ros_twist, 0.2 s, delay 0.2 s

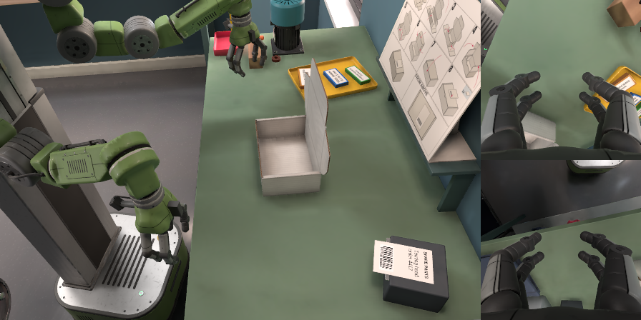R 468 -281 941, 7 0 -100, -1 100 0, 60, tips 18 -38 147, 18 38 146, -18 38 147, -18 -38 147. L 512 401 939, 7 0 -100, 63 77 5, 65, tips 19 41 147, 18 -40 147, -18 -41 146, -18 40 147. Base. Camera 747 -673 1633, -19 67 -72, 98 19 -8

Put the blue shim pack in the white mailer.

right_twist: {linear: {x: 0.002, y: 0.004, z: 0.001}, angular: {x: -0.01, y: 0.00, z: 0.00}}
right_gripper: {position: 0.060}
right_thumb: {thumb_x: 0.000, thumb_y: 0.000, thumb_z: 0.000}
right_index: {index_x: 0.000, index_y: 0.000, index_z: 0.000}
right_middle: {middle_x: 0.000, middle_y: 0.000, middle_z: 0.000}
right_ring: {ring_x: 0.000, ring_y: 0.000, ring_z: 0.000}
left_twist: {linear: {x: 0.002, y: 0.004, z: -0.003}, angular: {x: -0.01, y: 0.00, z: 0.00}}
left_gripper: {position: 0.066}
left_thumb: {thumb_x: 0.000, thumb_y: 0.000, thumb_z: 0.000}
left_index: {index_x: 0.000, index_y: 0.000, index_z: 0.000}
left_middle: {middle_x: 0.000, middle_y: 0.000, middle_z: 0.000}
left_ring: {ring_x: 0.000, ring_y: 0.000, ring_z: 0.000}
cmd_vel: {linear: {x: 0.083, y: 0.267}, angular: {z: -0.36}}
